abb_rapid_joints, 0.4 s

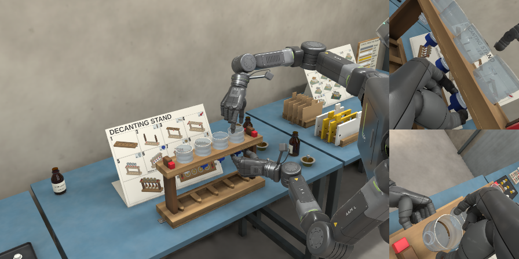R joints 102 56 -96 95 120 -64 -42, 468 -210 275, 0 0 -100, 25 97 0, 45, tips 15 6 124, 15 87 126, 6 44 74, -10 40 66, -22 39 60. L joints 28 -2 -71 86 -59 -53 172, 467 -202 167, 55 -84 1, -84 -55 2, 15, tips 16 -25 124, 15 -65 126, 7 -45 63, -11 -43 56, -22 -42 51. Torso joints 339. Base. Camera 339 1061 910, 20 -87 -45, -98 -20 -4
T_ROB_R: MoveAbsJ [102.1,56.5,-96.4,95.4,120.1,-63.5,-41.9], vmax, fine, tool0;
T_ROB_R: g_MoveTo 44.5;
T_ROB_R: Set_thumb [15.2,6.0,124.5];
T_ROB_R: Set_index [14.6,87.4,125.5];
T_ROB_R: Set_middle [6.3,43.7,74.0];
T_ROB_R: Set_ring [-9.8,40.2,66.2];
T_ROB_R: Set_little [-21.5,39.0,59.8];
T_ROB_L: MoveAbsJ [28.5,-2.2,-70.8,86.3,-58.6,-52.6,171.8], vmax, fine, tool0;
T_ROB_L: g_MoveTo 14.8;
T_ROB_L: Set_thumb [16.2,-25.0,124.3];
T_ROB_L: Set_index [14.9,-64.6,125.8];
T_ROB_L: Set_middle [6.9,-45.1,63.3];
T_ROB_L: Set_ring [-10.5,-42.6,55.9];
T_ROB_L: Set_little [-21.9,-41.9,50.9];
Set_torso [338.7];
Set_base [0.0,0.0,0.0];

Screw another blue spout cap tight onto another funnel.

T_ROB_R: MoveAbsJ [97.6,41.2,-92.1,72.8,130.9,-95.1,-90.4], vmax, fine, tool0;
T_ROB_R: Set_thumb [14.5,5.9,124.5];
T_ROB_R: Set_middle [6.3,43.8,73.8];
T_ROB_R: Set_ring [-9.9,40.2,66.2];
T_ROB_R: Set_little [-21.4,39.0,59.9];
T_ROB_L: g_MoveTo 0.1;
T_ROB_L: Set_thumb [18.1,-46.1,118.3];
T_ROB_L: Set_index [18.4,-43.4,118.6];
T_ROB_L: Set_middle [6.9,-45.1,63.2];
T_ROB_L: Set_ring [-10.2,-42.5,56.0];
T_ROB_L: Set_little [-21.4,-41.5,51.5];
